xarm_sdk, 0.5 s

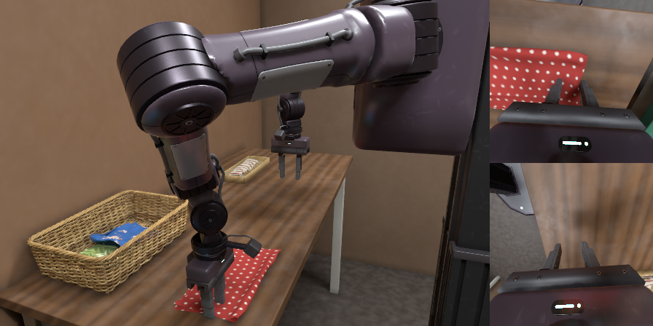R 349 -273 132, 0 0 -100, 100 -1 0, 39. L 366 227 13, 0 -3 -100, 1 100 -3, 36. Base. Camera 66 754 489, 37 -88 -29, -92 -38 -3
right.set_servo_cartesian([348.7, -273.4, 132.0, 179.8, 0.0, 89.5])
right.set_gripper_position(305)
left.set_servo_cartesian([365.7, 226.6, 12.9, -178.3, 0.1, 179.6])
left.set_gripper_position(278)
base.move(0.0, 0.0, 0.0)

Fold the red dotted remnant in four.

right.set_servo_cartesian([348.9, -273.4, 132.1, 179.8, 0.0, 89.5])
left.set_servo_cartesian([365.1, 220.0, 11.6, -178.3, 0.0, 179.6])
left.set_gripper_position(198)
base.move(0.1, -0.1, 0.0)
